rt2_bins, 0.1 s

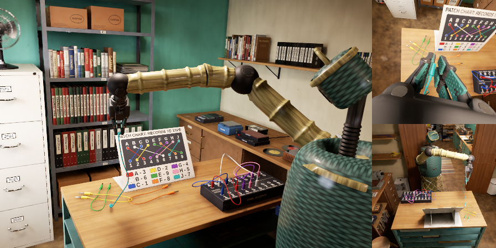R 883 163 1207, 42 -29 -86, -55 -83 1, 13. Camera -149 907 1575, 64 -72 -26, -74 -67 5

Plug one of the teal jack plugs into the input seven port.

0 129 128 138 129 130 128 255
